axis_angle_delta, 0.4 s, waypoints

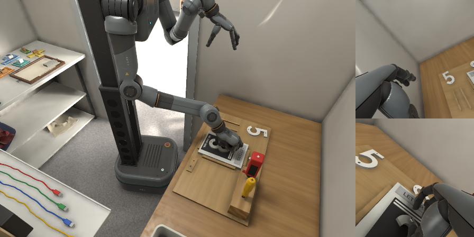R 524 -310 50, 5 -1 -100, 95 -31 5, 16, tips 17 23 108, 26 69 109, 6 44 74, -13 40 66. L 437 -28 424, 0 0 -100, -100 0 0, 96, tips 17 13 122, 29 -106 123, 6 -107 125, -18 -107 121. Base. Camera 350 -965 875, -8 70 -71, 99 12 1

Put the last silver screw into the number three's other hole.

right position: -3.7 -2.4 2.0; gripper: 1.7; thumb: 0.0 0.0 0.0; index: 0.0 0.0 0.0; middle: 0.0 0.0 0.0; ring: 0.0 0.0 0.0
left position: 0.0 0.0 0.0
base: 0.0 0.0 0.0
